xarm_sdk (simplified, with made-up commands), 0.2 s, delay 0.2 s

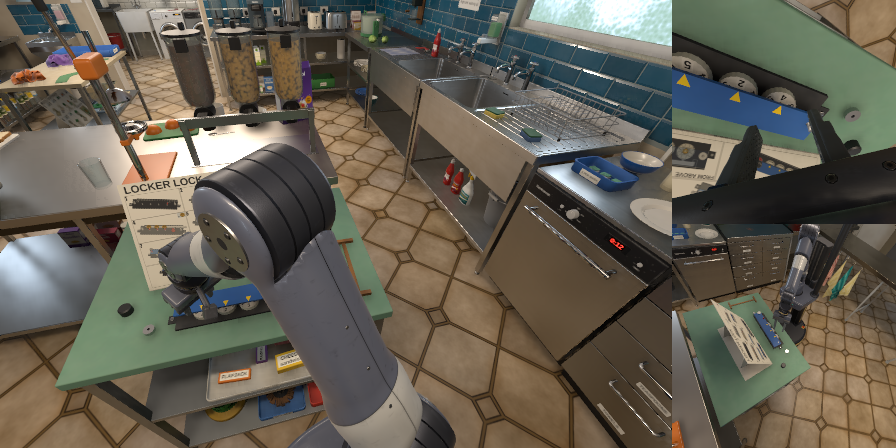R 505 253 98, 30 17 -94, -52 86 -1, 50. Base. Camera 17 121 693, 67 -32 -67, -42 -91 0
arm.set_servo_cartesian([505.3, 253.3, 98.0, -179.2, 19.9, -148.5])
arm.set_gripper_position(385)
base.move(0.0, 0.0, 0.0)

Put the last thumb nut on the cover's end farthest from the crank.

arm.set_servo_cartesian([505.3, 251.3, 98.6, -179.2, 19.9, -148.5])
base.move(6.8, 26.4, -2.5)
